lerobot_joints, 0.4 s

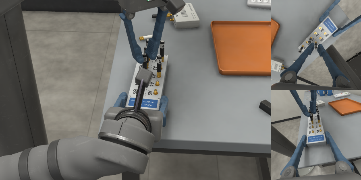R joints 20 23 -24 102 -121 109 -103, 404 -22 24, -28 86 -42, 95 31 0, 69. L joints 114 23 -119 126 -102 73 -143, 366 64 84, -1 0 -100, -61 -79 0, 13. Camera 694 -627 604, -35 69 -63, 90 45 -1
{"right_j1.pos": 19.7, "right_j2.pos": 23.4, "right_j3.pos": -23.9, "right_j4.pos": 102.0, "right_j5.pos": -121.3, "right_j6.pos": 108.6, "right_j7.pos": -103.0, "right_grip.pos": 56, "left_j1.pos": 114.3, "left_j2.pos": 23.4, "left_j3.pos": -119.3, "left_j4.pos": 126.2, "left_j5.pos": -101.8, "left_j6.pos": 73.2, "left_j7.pos": -143.1, "left_grip.pos": 11}

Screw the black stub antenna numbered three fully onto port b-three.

{"right_j1.pos": 19.7, "right_j2.pos": 23.4, "right_j3.pos": -24.0, "right_j4.pos": 101.9, "right_j5.pos": -121.2, "right_j6.pos": 108.7, "right_j7.pos": -103.1, "right_grip.pos": 48, "left_j1.pos": 112.3, "left_j2.pos": 24.5, "left_j3.pos": -117.2, "left_j4.pos": 126.3, "left_j5.pos": -103.9, "left_j6.pos": 75.8, "left_j7.pos": -110.5, "left_grip.pos": 11}
